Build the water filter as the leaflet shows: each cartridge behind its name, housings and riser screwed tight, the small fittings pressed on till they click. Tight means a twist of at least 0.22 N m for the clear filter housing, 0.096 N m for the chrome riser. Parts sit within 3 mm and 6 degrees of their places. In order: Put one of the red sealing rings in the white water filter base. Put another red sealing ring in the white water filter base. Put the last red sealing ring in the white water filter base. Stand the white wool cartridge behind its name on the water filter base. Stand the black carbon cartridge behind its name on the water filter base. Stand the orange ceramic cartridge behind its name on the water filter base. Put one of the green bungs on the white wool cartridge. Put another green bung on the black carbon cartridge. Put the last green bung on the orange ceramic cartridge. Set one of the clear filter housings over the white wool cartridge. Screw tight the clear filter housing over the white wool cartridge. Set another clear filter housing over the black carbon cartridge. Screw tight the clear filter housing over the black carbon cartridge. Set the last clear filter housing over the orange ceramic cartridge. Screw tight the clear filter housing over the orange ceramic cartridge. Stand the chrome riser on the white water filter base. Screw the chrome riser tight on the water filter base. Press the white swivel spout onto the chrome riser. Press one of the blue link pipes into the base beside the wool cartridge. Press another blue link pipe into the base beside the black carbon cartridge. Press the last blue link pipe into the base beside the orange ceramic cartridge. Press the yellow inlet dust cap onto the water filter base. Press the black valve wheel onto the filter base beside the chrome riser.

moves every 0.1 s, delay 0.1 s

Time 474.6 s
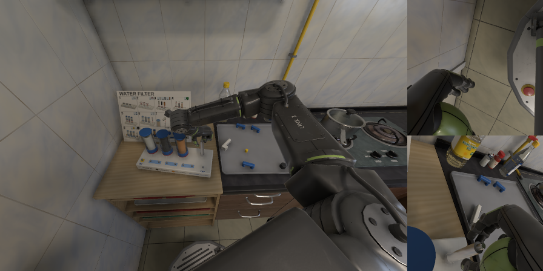C545 R497621359500600500569500572028t515526624i524569626m506568625r490540565l479539559e552551336 L439740204553561441570429489096t515512623i521394624m504394625r487393622l472396602e406621221 E475545

R501499498499471500500
R501499498499460500500e531492496
R501499498499452500500
R502499498499447501500e547494489
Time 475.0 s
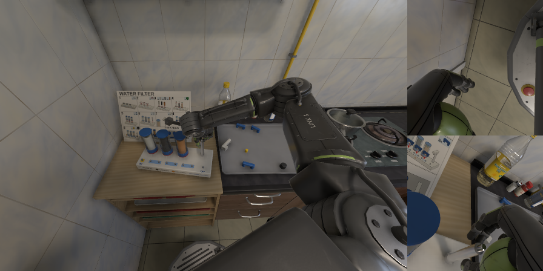C545 R497621358501600499528501596029t515525624i524569626m506568625r490540566l479539559e560549335 L439740204553561441570429489096t515512623i521394624m504394625r487393622l472396602e406621221 E475545

R503500498499446501500
R502499498499448501500
R502499499499452501500e534496485
R502499499499456501500e522489489
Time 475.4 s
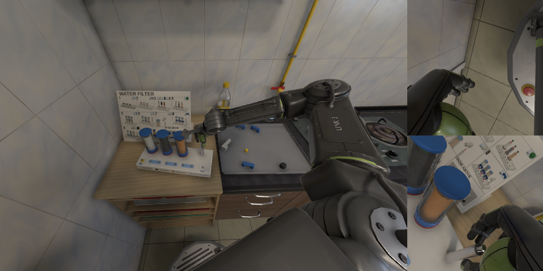C545 R497620358502600499445502584029t515525624i524569626m506568625r490540566l479539559e582547327 L438739204553561441570429489096t515512623i521394624m504394625r487393622l472396602e405621221 E475545

R501498500500462502500
R501497501500469502500
R501499500500481501500
hold
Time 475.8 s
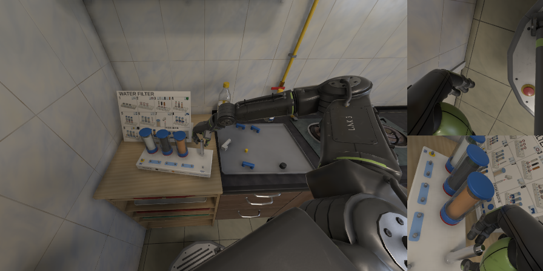C545 R498621358501600499414501551029t515525624i524569626m506568625r490540566l479539559e586544325 L438740204553561441570429489096t515512623i521394624m504394625r487393622l472396602e406621221 E475545

hold
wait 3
R500500500
R500501500
hold
